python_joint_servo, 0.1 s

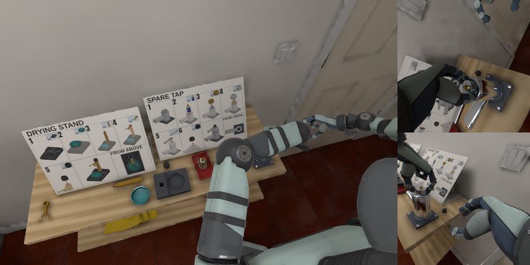R joints 131 56 -7 90 -37 -31 -39, 493 -334 135, -5 62 -78, 94 29 17, 40, tips 13 13 104, 20 66 105, 5 66 105, -8 34 55. L joints 106 -21 71 70 68 13 -17, 491 -161 134, 0 12 -99, -95 31 4, 31, tips 13 -17 104, 21 -60 105, 5 -62 105, -8 -36 47. Torso joints 776. Base. Camera 109 218 909, 55 -13 -83, -28 -96 -3
right.servo_j([2.279, 0.977, -0.130, 1.579, -0.648, -0.541, -0.677])
right.gripper.move(0.040)
right.move_thumb(0.013, 0.013, 0.104)
right.move_index(0.020, 0.066, 0.105)
right.move_middle(0.005, 0.066, 0.105)
right.move_ring(-0.008, 0.034, 0.055)
left.servo_j([1.858, -0.367, 1.244, 1.227, 1.181, 0.222, -0.305])
left.gripper.move(0.031)
left.move_thumb(0.013, -0.017, 0.104)
left.move_index(0.021, -0.060, 0.105)
left.move_middle(0.005, -0.062, 0.105)
left.move_ring(-0.008, -0.036, 0.047)
torso.move(0.776)
base.move(0.000, 0.000, 0.000)

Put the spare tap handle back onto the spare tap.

right.servo_j([2.168, 0.908, -0.050, 1.516, -0.684, -0.568, -0.753])
right.move_index(0.020, 0.066, 0.106)
right.move_middle(0.005, 0.065, 0.105)
left.servo_j([1.892, -0.304, 1.284, 1.307, 1.195, 0.223, -0.264])
left.gripper.move(0.037)
left.move_thumb(0.012, -0.015, 0.105)
left.move_index(0.020, -0.066, 0.105)
left.move_middle(0.005, -0.066, 0.105)
left.move_ring(-0.008, -0.035, 0.051)
